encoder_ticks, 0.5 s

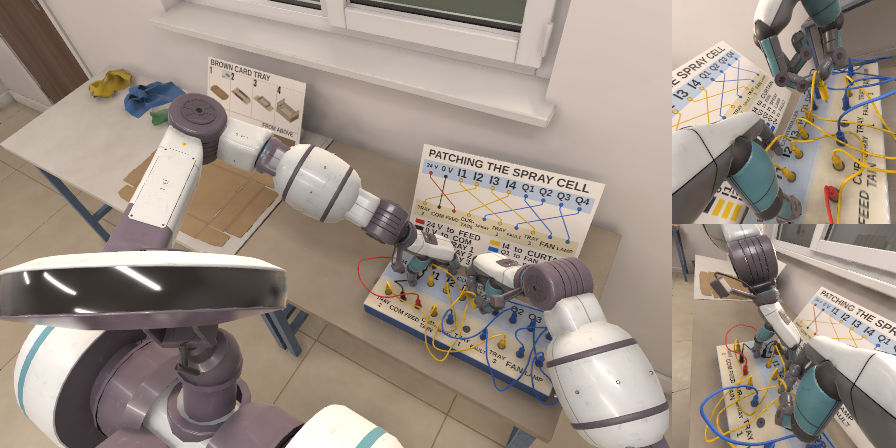R joints 60 57 -34 120 78 -69 5, 599 -186 150, -19 16 -97, 71 70 -2, 0, tips 24 46 134, 28 65 136, 9 56 79. L joints 123 30 -119 111 55 -38 56, 648 -59 71, -8 1 -100, -70 71 6, 49, tips 21 -10 153, 22 -106 155, 8 -54 93. Torso joints 422. Base. Camera 85 -299 1084, 46 42 -78, 54 -83 -14
2731,2693,1659,3413,2937,1263,2108,0,24,46,134,28,65,136,9,56,79,3443,2385,697,3308,2676,1615,2684,49,21,-10,153,22,-106,155,8,-54,93,422,0,0,2048

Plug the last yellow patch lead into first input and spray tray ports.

2706,2715,1666,3445,2935,1277,2121,0,24,51,132,29,60,133,9,56,79,3481,2399,695,3320,2726,1617,2655,49,22,-11,153,21,-107,155,8,-54,93,423,0,0,2048
